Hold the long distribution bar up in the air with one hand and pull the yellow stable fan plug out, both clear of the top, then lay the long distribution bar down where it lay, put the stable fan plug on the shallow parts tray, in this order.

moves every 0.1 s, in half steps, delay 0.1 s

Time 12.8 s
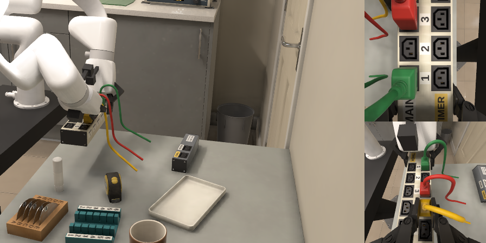C524 R442630554507567574599504488021e353527502 L441645590494592461401500513074e387532679

R507498490522500515500
R507496493515500511500 L503498500503500500500
R497498506481500485500 L501498501
R499494504483500486500
R507498490519500512500e513510545
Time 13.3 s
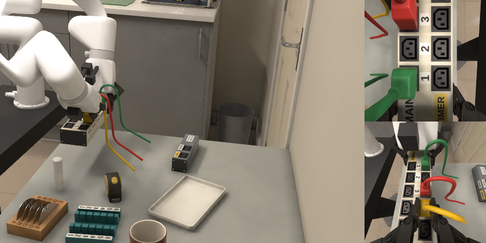C524 R441630555510571570599499487021e351526498 L441644591495592462401500514075e387532679

R508496491520500513500e510510553 L501500499503500500500
R499498504485500489500e494494465 L500498503503500500500
R496496507477500484500e487488441 L500498503
R505498494510500507500e509506522
R510496490526500516500
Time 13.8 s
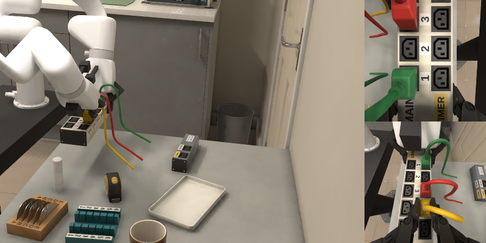C524 R441630555512573567599496487021e351525496 L440644591495593462401500514075e386531679

R501496501494500495500 L501498501503498500500
R496496507475500483500
R503498497500500500500
R510498490526500519500 L501502499504500501500
R503494497507500504500
